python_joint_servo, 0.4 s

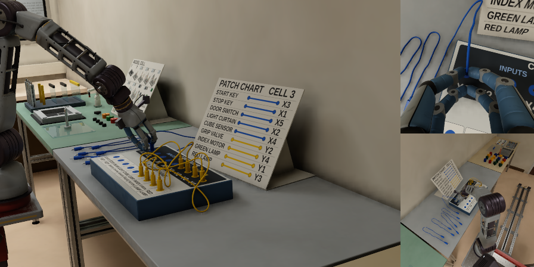R joints 39 8 120 36 40 9, 760 -231 83, 45 12 -88, 28 -96 1, 1, tips 19 -9 145, 18 9 145, -18 5 146, -18 -6 146. Torso joints 195. Base. Camera 219 -1825 510, 41 88 -23, 90 -43 -6
arm.servo_j([0.673, 0.145, 2.103, 0.628, 0.692, 0.160])
arm.gripper.move(0.001)
arm.move_thumb(0.019, -0.009, 0.145)
arm.move_index(0.018, 0.009, 0.145)
arm.move_middle(-0.018, 0.005, 0.146)
arm.move_ring(-0.018, -0.006, 0.146)
torso.move(0.195)
base.move(0.000, 0.000, 0.000)

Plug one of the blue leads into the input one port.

arm.servo_j([0.668, 0.147, 2.091, 0.595, 0.707, 0.197])
arm.gripper.move(0.020)
arm.move_thumb(0.018, -0.018, 0.146)
arm.move_index(0.018, 0.019, 0.147)
arm.move_middle(-0.018, 0.016, 0.147)
arm.move_ring(-0.018, -0.016, 0.146)
